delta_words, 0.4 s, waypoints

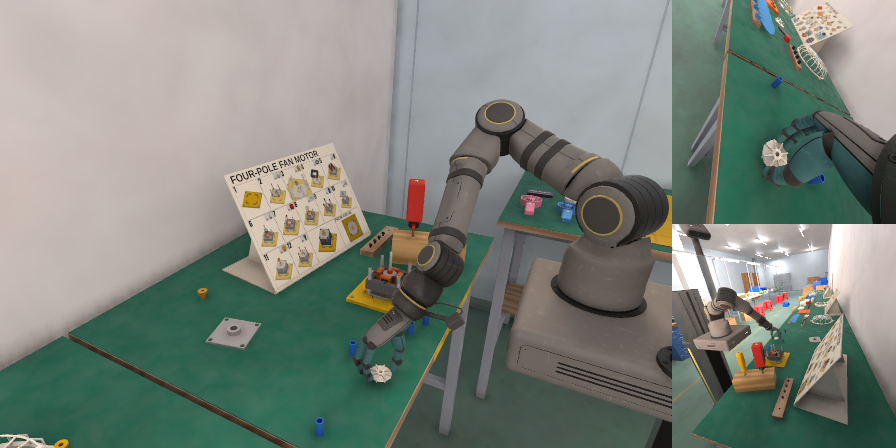R 86 554 625, 0 100 -1, -94 0 -33, 35, tips 13 16 104, 20 63 105, 5 63 105. Base. Camera 577, 0 40 92, 100 -1 0

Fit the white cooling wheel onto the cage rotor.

R right 13 up 57 away 77 cw 13 close 15t500503500i500497500m500499500 B500500500
